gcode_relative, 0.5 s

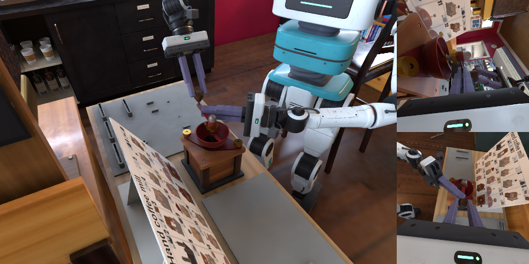R 563 -154 1027, 31 54 -78, 87 -49 2, 27. L 578 -115 980, 46 -89 0, 0 0 100, 4. Base. Camera 1074 272 1455, -57 -48 -66, -62 78 -3

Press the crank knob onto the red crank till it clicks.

T1 G91 G1 X0.0 Y0.1 Z-12.2 A0.0 B0.0 C0.0 S0.0
T2 G91 G1 X0.0 Y0.0 Z0.0 A0.0 B0.0 C0.0 S4.4
